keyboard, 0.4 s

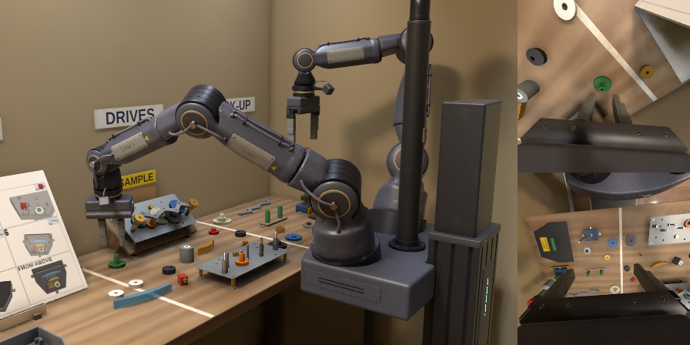R 131 223 1626, 0 100 0, -60 0 -80, 110. L -372 454 1362, 0 99 17, -100 1 -6, 32. Camera 524, 0 20 98, 100 0 0

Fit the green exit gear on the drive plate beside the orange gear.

L> d1 f6
